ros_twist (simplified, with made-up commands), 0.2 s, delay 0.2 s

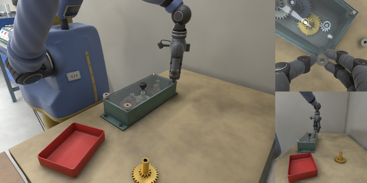R 595 205 926, 0 0 -100, -49 87 0, 17, tips 0 -21 176, 15 18 177, -15 18 178. Base. Camera 1000 -501 1283, -58 65 -48, 74 67 0

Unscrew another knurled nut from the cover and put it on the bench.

twist: {linear: {x: 0.002, y: 0.005, z: -0.002}, angular: {x: 0.00, y: 0.01, z: 1.92}}
gripper: {position: 0.002}
thumb: {thumb_x: 0.000, thumb_y: 0.000, thumb_z: 0.000}
index: {index_x: 0.000, index_y: 0.000, index_z: 0.000}
middle: {middle_x: 0.000, middle_y: 0.000, middle_z: 0.000}
cmd_vel: {linear: {x: 0.000, y: 0.000}, angular: {z: 0.00}}
